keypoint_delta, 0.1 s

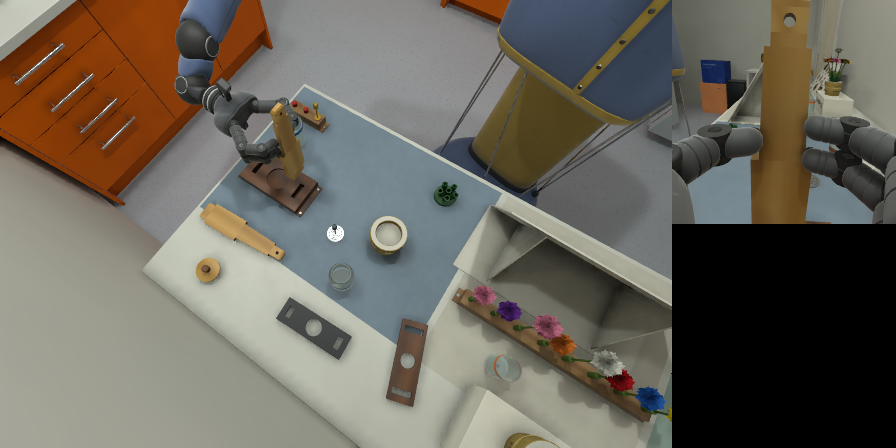R -135 588 395, 84 2 -55, -55 0 -84, 33, tips 0 -29 159, 15 26 160, -15 27 160. Base. Camera 782, -4 94 33, 100 4 0

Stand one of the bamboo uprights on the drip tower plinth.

R500501492491501487508501512t500511495i500491496m500492497 B500500500
